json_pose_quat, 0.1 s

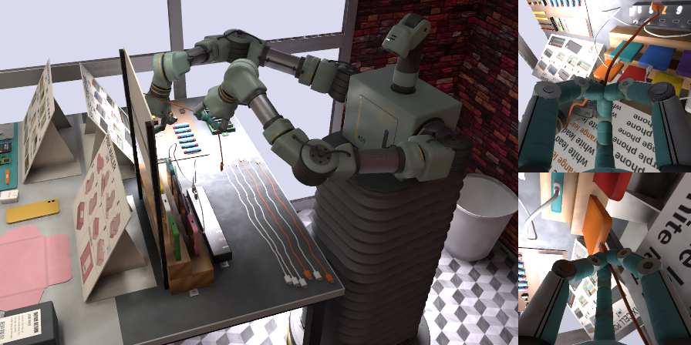R 637 -414 249, 29 -15 -94, 88 -35 33, 0, tips 0 -4 146, 9 5 147, -7 3 147. L 506 -253 351, 14 -60 -79, -23 76 -61, 0, tips 0 7 134, 8 -4 134, -6 -3 133. Base. Camera 1034 944 1116, -41 -70 -59, -87 49 3
{"right": {"position": [0.637, -0.414, 0.249], "rotation": [0.147, 0.818, 0.550, 0.079], "gripper": 0.000, "thumb": [0.000, -0.004, 0.146], "index": [0.009, 0.005, 0.147], "middle": [-0.007, 0.003, 0.147]}, "left": {"position": [0.506, -0.253, 0.351], "rotation": [0.028, -0.132, 0.936, -0.324], "gripper": 0.000, "thumb": [0.000, 0.007, 0.134], "index": [0.008, -0.004, 0.134], "middle": [-0.006, -0.003, 0.133]}, "base": [0.000, 0.000, 0.000]}

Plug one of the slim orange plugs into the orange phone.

{"right": {"position": [0.637, -0.414, 0.245], "rotation": [0.147, 0.818, 0.551, 0.078], "thumb": [0.000, 0.003, 0.143], "index": [-0.002, -0.001, 0.140], "middle": [0.005, -0.002, 0.140]}, "left": {"position": [0.505, -0.253, 0.351], "thumb": [0.000, 0.001, 0.129], "index": [-0.001, 0.001, 0.127], "middle": [0.002, 0.001, 0.127]}}
